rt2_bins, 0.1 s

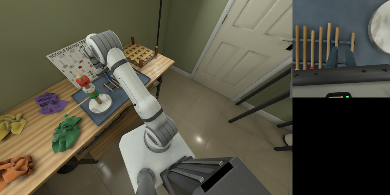R 617 116 90, -33 -18 -93, -48 87 0, 16. Base. Camera -15 116 673, 48 -26 -84, -47 -88 0

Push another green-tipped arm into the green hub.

0 131 119 122 129 127 121 217 128 128 128
